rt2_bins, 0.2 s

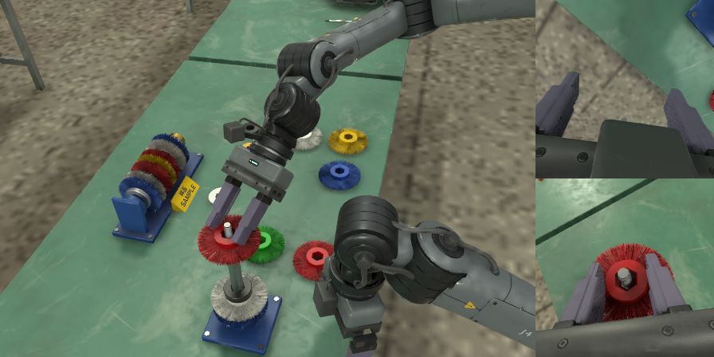R 657 -205 256, 64 47 -60, 59 -81 0, 44. L 536 -21 189, 12 0 -99, 0 -100 0, 94. Base. Camera 686 345 850, -13 -73 -67, -97 23 -6

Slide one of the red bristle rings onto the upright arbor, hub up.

0 128 128 110 128 128 128 161 128 128 128 128 128 128 0 128 128 128
